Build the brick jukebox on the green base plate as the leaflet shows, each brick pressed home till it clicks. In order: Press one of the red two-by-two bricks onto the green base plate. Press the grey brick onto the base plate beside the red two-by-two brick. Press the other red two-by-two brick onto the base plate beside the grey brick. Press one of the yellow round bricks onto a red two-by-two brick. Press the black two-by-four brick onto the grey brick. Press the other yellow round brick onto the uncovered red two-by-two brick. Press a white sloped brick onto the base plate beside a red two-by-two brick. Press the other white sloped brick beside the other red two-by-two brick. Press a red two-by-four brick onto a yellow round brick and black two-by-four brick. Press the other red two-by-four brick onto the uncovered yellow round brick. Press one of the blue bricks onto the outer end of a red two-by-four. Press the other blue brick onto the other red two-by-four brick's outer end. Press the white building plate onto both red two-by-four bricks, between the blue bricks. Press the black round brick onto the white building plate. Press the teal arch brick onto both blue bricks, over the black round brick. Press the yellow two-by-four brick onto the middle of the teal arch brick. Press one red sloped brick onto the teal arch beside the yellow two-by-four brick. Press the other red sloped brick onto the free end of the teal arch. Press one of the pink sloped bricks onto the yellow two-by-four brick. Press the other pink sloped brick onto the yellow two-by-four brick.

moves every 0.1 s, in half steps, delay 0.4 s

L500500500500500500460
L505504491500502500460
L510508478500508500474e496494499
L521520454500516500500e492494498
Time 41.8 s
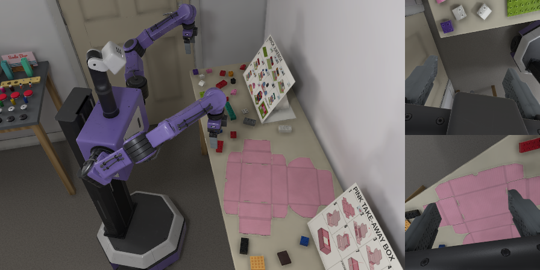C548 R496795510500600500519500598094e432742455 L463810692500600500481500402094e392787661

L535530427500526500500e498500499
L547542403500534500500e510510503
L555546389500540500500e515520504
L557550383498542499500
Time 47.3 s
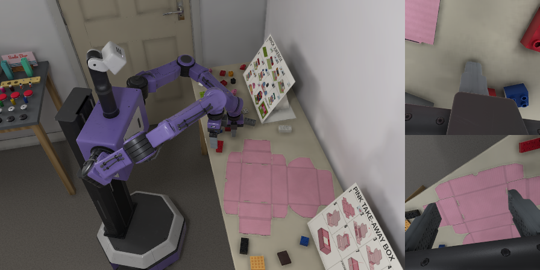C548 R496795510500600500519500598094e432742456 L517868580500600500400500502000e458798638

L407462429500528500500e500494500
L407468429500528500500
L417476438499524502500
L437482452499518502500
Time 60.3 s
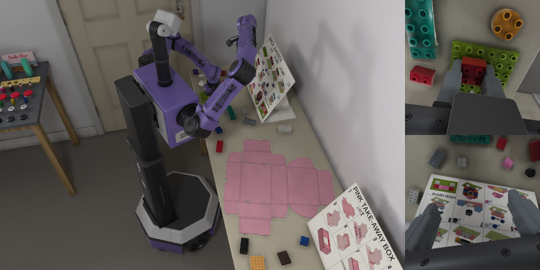C548 R534795634500600500449500586094e524742550 L493866638500600500402500481031e437800699

L500520500
L500524500
hold
L500526500
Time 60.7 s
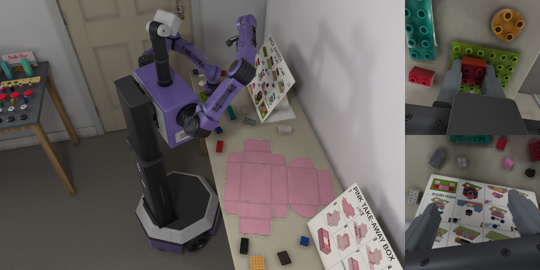C548 R534795633500600500449500586094e524742550 L494867638500600500402501481031e437800699

hold
hold
hold
L498528501
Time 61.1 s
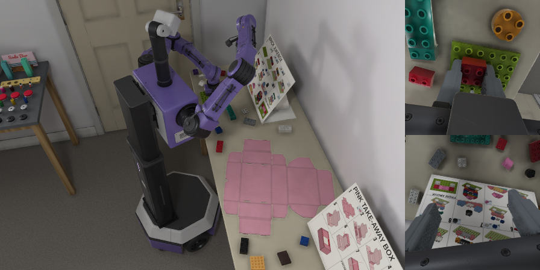C548 R534795633500600500449500586094e524742550 L494867638501600501402501481031e437800699

L500532500
L500534500
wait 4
L498534501
hold
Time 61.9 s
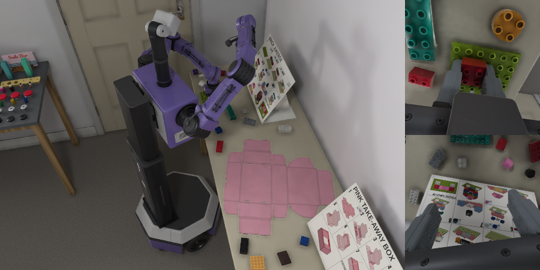C548 R533795633500600500449500586094e524742550 L494867638501600501402501481031e438800699

hold
L500522500
L500508500
L500500500
L500494500e498500501
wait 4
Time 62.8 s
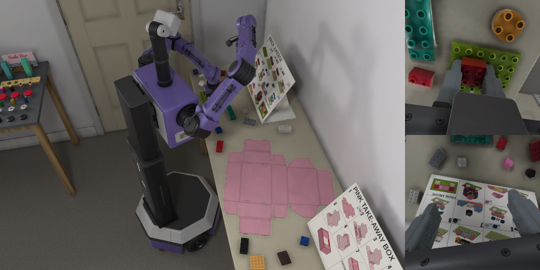C548 R534795633500600500449500586094e523742550 L494867638500600500402500481031e438800699

L500500500
hold
hold
hold
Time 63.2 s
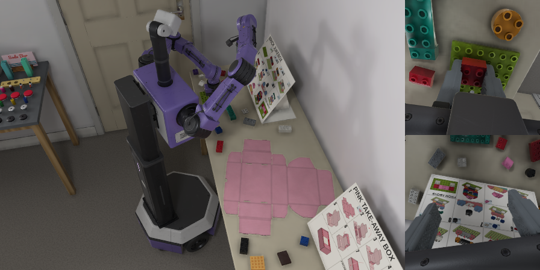C548 R534795633500600500449500586094e524742550 L493866638500600500402500481031e437800699

hold
L501502502
L501506502
L500508500
L500510500
L500512500
